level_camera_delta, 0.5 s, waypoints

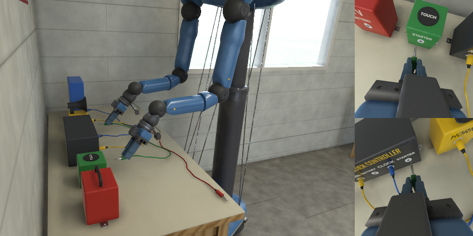R -336 512 1338, -59 77 -25, -27 11 96, 14. L -178 515 982, -51 77 -38, -53 7 85, 14. Base. Camera 1405, 2 33 94, 100 -5 0

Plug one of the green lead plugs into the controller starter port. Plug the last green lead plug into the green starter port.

R487530491499484499486 L486529496500516500486
